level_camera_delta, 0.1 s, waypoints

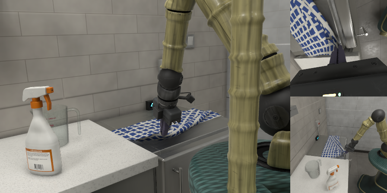R 54 322 890, -9 93 36, 48 36 -80, 2. Camera 401, -1 21 98, 100 5 0

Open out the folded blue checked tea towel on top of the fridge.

R494537471504509504499
